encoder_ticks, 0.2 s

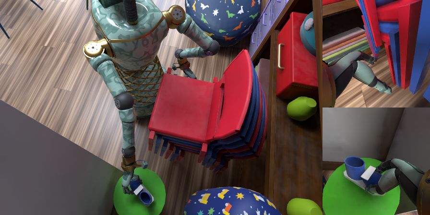R joints 84 -4 -35 53 12 3 90, 563 -311 316, 50 21 -84, 31 -95 -5, 41, tips 13 13 105, 18 65 105, 4 69 106. L joints 58 34 13 118 -26 97 22, 223 213 238, 30 -39 -87, -79 -61 0, 81, tips 13 7 104, 18 -86 105, 3 -86 105. Torso joints 212. Camera 653 -228 1307, -34 20 -92, 52 86 0
3002,1998,1651,2655,2184,2077,3078,41,13,13,105,18,65,105,4,69,106,2707,2435,2194,3386,1750,3147,2293,81,13,7,104,18,-86,105,3,-86,105,212

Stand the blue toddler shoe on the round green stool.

2999,2000,1651,2650,2192,2077,3069,25,15,45,96,17,44,100,5,55,102,2704,2431,2193,3381,1751,3148,2298,80,13,8,104,18,-86,105,3,-86,105,210
